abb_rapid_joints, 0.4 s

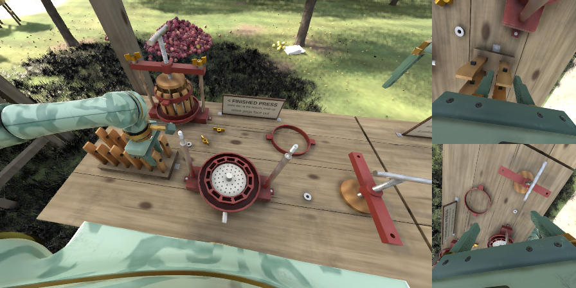R joints 133 60 -112 91 -116 125 -139, 471 -383 1172, 0 0 -100, -83 -56 0, 110. L joints 76 63 -83 128 108 -104 8, 368 257 934, 0 0 -100, -100 0 0, 43. Torso joints 343. Base. Head 9 54. Camera 137 11 1369, 58 9 -81, 15 -99 0
T_ROB_R: MoveAbsJ [133.3,60.1,-111.6,91.4,-115.7,124.9,-138.6], vmax, fine, tool0;
T_ROB_R: g_MoveTo 110.0;
T_ROB_L: MoveAbsJ [76.3,62.9,-83.4,128.2,108.2,-104.5,8.2], vmax, fine, tool0;
T_ROB_L: g_MoveTo 43.1;
Set_torso [342.7];
Set_base [0.0,0.0,0.0];
Set_head [8.7,53.9];

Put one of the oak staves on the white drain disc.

T_ROB_L: MoveAbsJ [74.9,62.7,-83.6,127.7,106.2,-103.3,7.4], vmax, fine, tool0;
Set_head [8.6,54.0];
